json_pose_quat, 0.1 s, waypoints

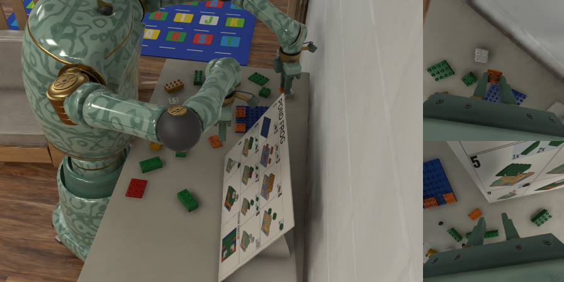R 452 -84 864, 1 0 -100, 11 -99 0, 36. L 625 210 813, 1 0 -100, 36 -93 0, 25. Base. Camera 566 -1023 1790, -11 69 -71, 99 15 0
{"right": {"position": [0.452, -0.084, 0.864], "rotation": [0.000, 0.999, 0.055, 0.004], "gripper": 0.036}, "left": {"position": [0.625, 0.210, 0.813], "rotation": [0.000, 0.983, 0.185, 0.006], "gripper": 0.025}, "base": [0.000, 0.000, 0.000]}

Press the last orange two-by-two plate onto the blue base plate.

{"right": {"position": [0.438, -0.136, 0.881], "rotation": [0.003, 0.999, 0.050, -0.001]}, "left": {"position": [0.610, 0.158, 0.814], "rotation": [0.002, 0.984, 0.178, 0.004], "gripper": 0.000}}
